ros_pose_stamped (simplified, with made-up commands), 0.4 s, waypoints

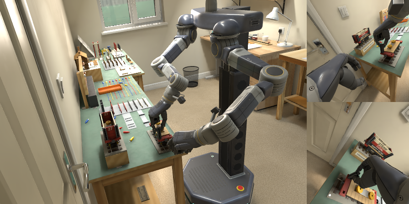R 453 254 121, 3 -1 -100, 100 -2 3, 2, tips 15 36 124, 16 61 125, 7 45 62, -10 42 56, -22 42 51. L 431 469 142, 5 -40 -92, -83 49 -25, 29, tips 16 -24 124, 23 -69 125, 6 -69 125, -10 -40 66, -22 -39 59. Base. Camera 692 1175 719, -22 -87 -43, -95 29 -11
right_pose: {position: {x: 0.4525, y: 0.2537, z: 0.1206}, orientation: {x: 0.715, y: 0.699, z: 0.010, w: 0.014}}
right_gripper: {position: 0.0024}
right_thumb: {thumb_x: 0.0152, thumb_y: 0.0356, thumb_z: 0.1239}
right_index: {index_x: 0.0155, index_y: 0.0608, index_z: 0.1248}
right_middle: {middle_x: 0.0068, middle_y: 0.0453, middle_z: 0.0623}
right_ring: {ring_x: -0.0099, ring_y: 0.0425, ring_z: 0.0559}
right_little: {little_x: -0.0218, little_y: 0.0423, little_z: 0.0506}
left_pose: {position: {x: 0.4307, y: 0.4686, z: 0.1416}, orientation: {x: 0.469, y: -0.859, z: 0.190, w: 0.077}}
left_gripper: {position: 0.0295}
left_thumb: {thumb_x: 0.0156, thumb_y: -0.0244, thumb_z: 0.1240}
left_index: {index_x: 0.0234, index_y: -0.0691, index_z: 0.1252}
left_middle: {middle_x: 0.0057, middle_y: -0.0688, middle_z: 0.1247}
left_ring: {ring_x: -0.0101, ring_y: -0.0401, ring_z: 0.0660}
left_little: {little_x: -0.0217, little_y: -0.0388, little_z: 0.0594}
base: {forward: 0.0000, left: 0.0000, turn_left: 0.000}

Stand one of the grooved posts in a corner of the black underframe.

right_pose: {position: {x: 0.4527, y: 0.2537, z: 0.1205}, orientation: {x: 0.715, y: 0.699, z: 0.010, w: 0.013}}
right_gripper: {position: 0.0075}
right_thumb: {thumb_x: 0.0152, thumb_y: 0.0314, thumb_z: 0.1240}
right_index: {index_x: 0.0154, index_y: 0.0648, index_z: 0.1250}
right_middle: {middle_x: 0.0068, middle_y: 0.0445, middle_z: 0.0630}
right_ring: {ring_x: -0.0104, ring_y: 0.0421, ring_z: 0.0566}
right_little: {little_x: -0.0214, little_y: 0.0423, little_z: 0.0505}
left_pose: {position: {x: 0.4307, y: 0.4687, z: 0.1415}, orientation: {x: 0.469, y: -0.859, z: 0.190, w: 0.077}}
left_thumb: {thumb_x: 0.0157, thumb_y: -0.0242, thumb_z: 0.1240}
left_index: {index_x: 0.0234, index_y: -0.0683, index_z: 0.1252}
left_middle: {middle_x: 0.0058, middle_y: -0.0689, middle_z: 0.1247}
left_ring: {ring_x: -0.0102, ring_y: -0.0400, ring_z: 0.0660}
left_little: {little_x: -0.0214, little_y: -0.0388, little_z: 0.0595}
base: {forward: 0.0000, left: -0.0002, turn_left: 0.000}
